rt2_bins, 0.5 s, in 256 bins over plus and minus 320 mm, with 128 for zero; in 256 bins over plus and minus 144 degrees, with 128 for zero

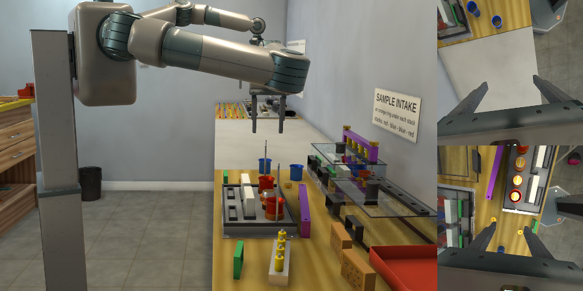R 550 -175 222, -1 0 -100, -92 40 1, 78. L 750 276 327, 0 0 -100, -89 46 0, 128. Base. Camera -164 -1388 483, 39 89 -22, 92 -40 0

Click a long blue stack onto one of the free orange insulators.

0 153 173 104 128 128 128 100 128 128 128 128 128 128 0 128 128 128
